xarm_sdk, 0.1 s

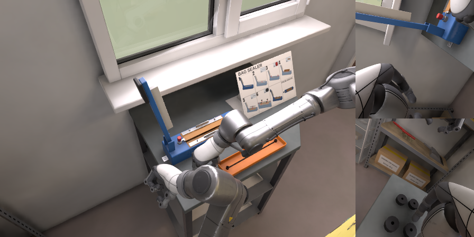R 493 -39 740, -1 0 -100, 22 98 0, 19, tips 15 26 134, 17 75 135, 7 47 81, -11 43 71. L 450 171 872, 10 57 -82, -100 7 -7, 9, tips 17 -33 122, 19 -69 123, 6 -47 80, -11 -44 71. Base. Camera 152 238 1506, 60 -32 -73, -52 -85 -5
right.set_servo_cartesian([492.6, -39.1, 740.3, 180.0, -0.3, 167.2])
right.set_gripper_position(156)
right.move_thumb(14.6, 26.1, 133.6)
right.move_index(16.6, 75.3, 135.3)
right.move_middle(6.8, 47.3, 80.7)
right.move_ring(-10.8, 43.1, 71.0)
left.set_servo_cartesian([450.3, 170.7, 872.1, -175.3, 35.1, -91.4])
left.set_gripper_position(71)
left.move_thumb(16.8, -33.0, 121.8)
left.move_index(18.5, -69.3, 123.3)
left.move_middle(6.4, -46.6, 79.9)
left.move_ring(-10.7, -43.8, 71.1)
base.move(0.0, 0.0, 0.0)

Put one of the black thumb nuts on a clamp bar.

right.set_servo_cartesian([492.7, -39.2, 737.1, 179.9, -0.3, 167.2])
right.set_gripper_position(160)
right.move_thumb(14.6, 25.1, 134.1)
right.move_index(16.0, 75.5, 135.4)
right.move_middle(6.7, 47.3, 80.8)
right.move_ring(-10.8, 42.8, 71.1)
left.set_servo_cartesian([450.0, 170.8, 872.2, -175.3, 35.1, -91.4])
left.set_gripper_position(69)
left.move_thumb(16.8, -33.0, 122.2)
left.move_index(18.3, -68.3, 123.1)
left.move_middle(6.3, -46.7, 79.6)
left.move_ring(-10.7, -43.6, 70.4)
base.move(-0.1, 0.1, 0.0)
